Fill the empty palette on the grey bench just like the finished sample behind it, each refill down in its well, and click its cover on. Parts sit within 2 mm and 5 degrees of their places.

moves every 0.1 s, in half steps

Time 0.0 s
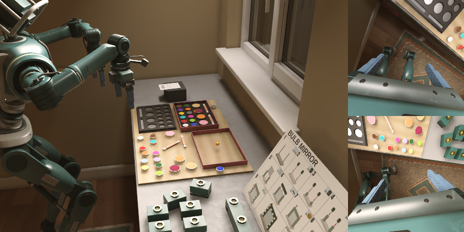C528 R447643545500600501549500413110e397608493 L403660638500600499549499413110e367613704

hold
B501499498
B503495492
B506490484
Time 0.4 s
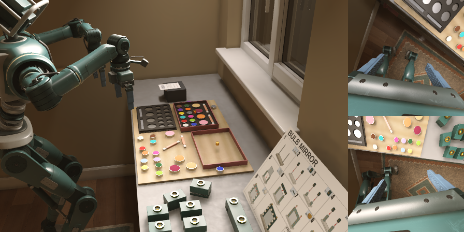C528 R447643543500600500548500412110e396608491 L405660636501600499548499412110e369613703

B509485477
B511481469
B513477463
B516473456
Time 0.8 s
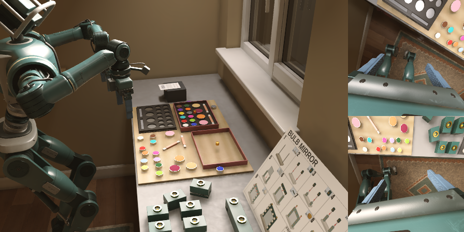C528 R449643525500600500539500408110e394608480 L416660622500600499539499408110e386613694

B518470451
B519467447
B519465444
B520463441
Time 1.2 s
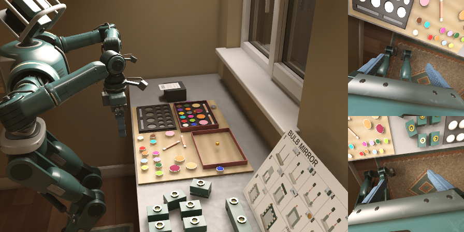C528 R449643495500600501523500403110e387608461 L433660596500600499523499403110e413613673

B521463440
B521463440
B521462439
B520463441
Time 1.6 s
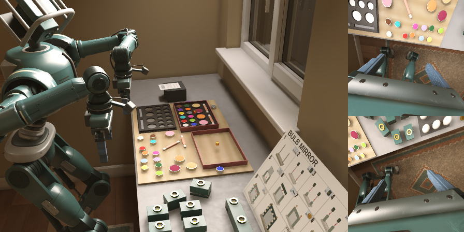C528 R442643463500600501504501400110e375609441 L445660566500600499505499400110e440613645

B520465444
B519467447
B517470451
B515474457
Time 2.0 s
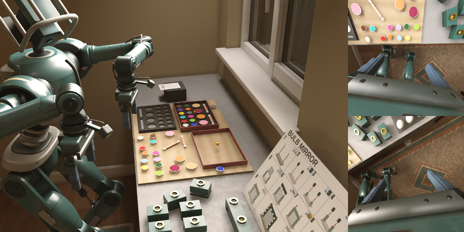C528 R432643437501600501488501401110e362609425 L451660538500600499489499401110e460613616

B513477463
B511481470
B508486477
B506491484
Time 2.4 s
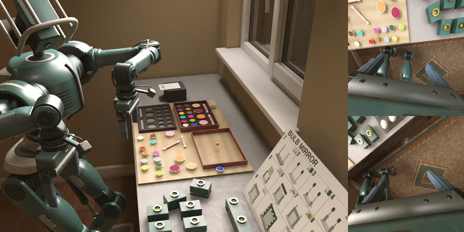C528 R425643423501600501480501402110e353609417 L453660522500600499480499402110e469613597

B503496492
hold
hold
hold
